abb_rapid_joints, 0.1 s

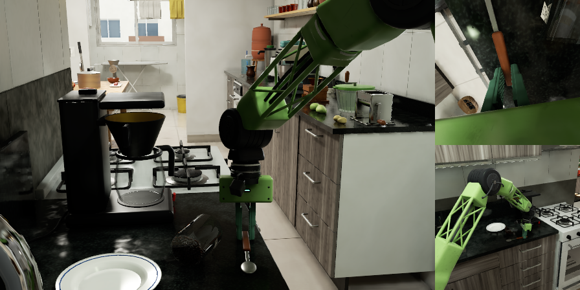R joints 12 42 89 7 58 -148, 888 -150 -2, -11 13 -99, 75 67 0, 15. Torso joints 541. Base. Camera 324 553 428, 66 -72 -24, -74 -68 0
MoveAbsJ [11.9,41.5,88.5,6.8,58.0,-147.8], vmax, fine, tool0;
g_MoveTo 14.8;
Set_torso [540.9];
Set_base [0.0,0.0,0.0];

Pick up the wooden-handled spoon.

MoveAbsJ [11.9,41.5,88.5,6.8,58.1,-147.8], vmax, fine, tool0;
g_MoveTo 0.0;
Set_base [0.1,0.0,0.0];
